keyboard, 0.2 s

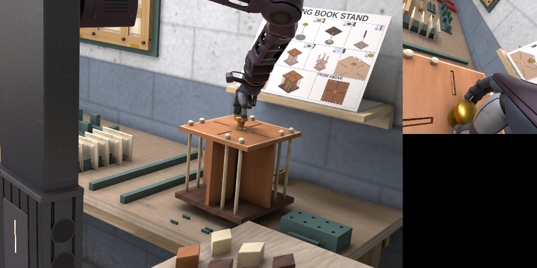R 139 413 1663, 0 100 0, -17 0 99, 40, tips 13 13 105, 20 66 105, 5 65 105, -8 33 54, -18 33 48. Base. Camera 696, 2 27 96, 100 -6 0

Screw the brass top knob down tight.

> d2 q6 ring 0 0 1 little 0 0 1
